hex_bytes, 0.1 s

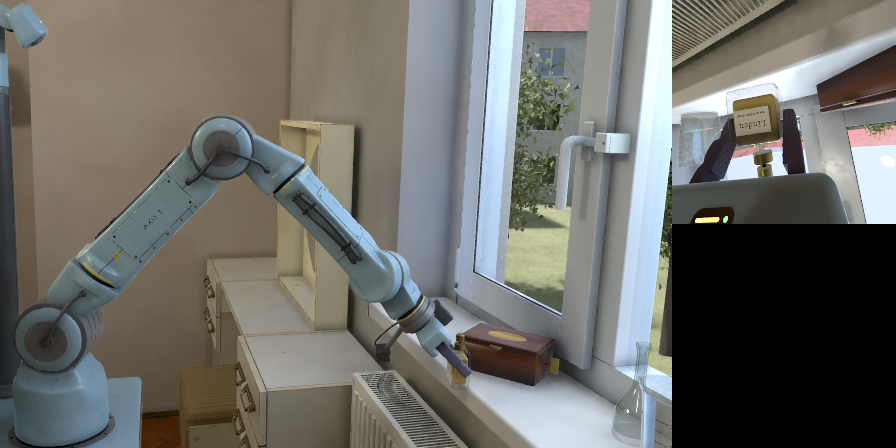R 217 402 1089, 70 71 2, -2 0 100, 49. Base. Camera 1396, 1 16 99, 100 -3 0

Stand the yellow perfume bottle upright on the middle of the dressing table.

8888E177E7CC7F97D078E800800800
